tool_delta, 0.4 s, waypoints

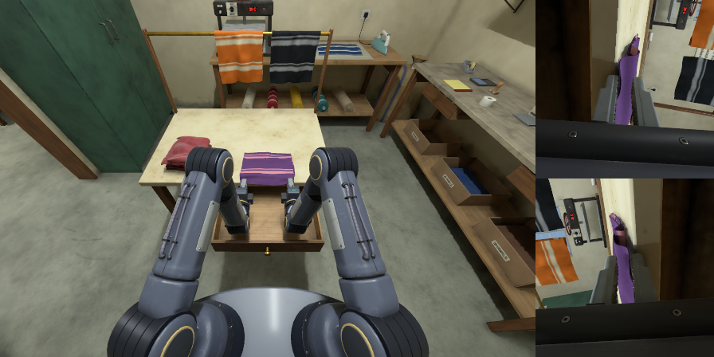R 100 696 557, 0 17 98, 0 98 -17, 14. L -104 697 554, 1 17 98, 0 -98 17, 14. Base. Head 0 50. Camera 1509, 0 77 64, 100 0 0

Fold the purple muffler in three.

R500508499500500500486 L500493505500500500486 B500499500 E500500
